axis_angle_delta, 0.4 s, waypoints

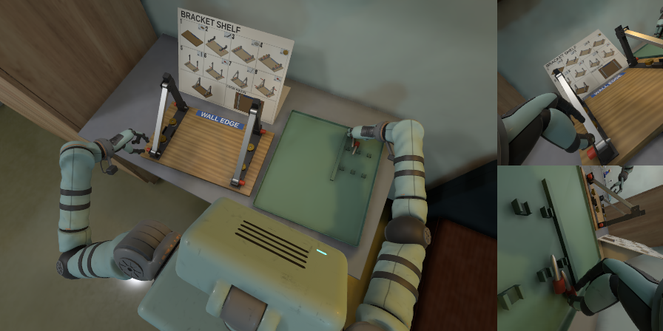R 702 -97 23, 42 11 -90, -24 97 0, 2, tips 13 28 103, 14 50 104, 5 36 62. L 312 516 108, 26 -23 -94, -96 -8 -25, 13, tips 13 -22 104, 13 -57 106, 6 -37 62. Base. Camera 156 1 833, 31 22 -92, 46 -89 -5

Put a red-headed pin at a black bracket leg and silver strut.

right position: 0.3 -1.0 0.0; gripper: 0.0; thumb: 0.0 0.3 -0.1; index: 0.0 -0.3 -0.1; middle: 0.0 0.0 -0.2
left position: 0.1 0.0 0.0; gripper: 1.2; thumb: 0.1 0.0 0.0; index: 0.0 0.0 0.0; middle: 0.0 0.0 0.0
base: 0.1 0.0 0.0
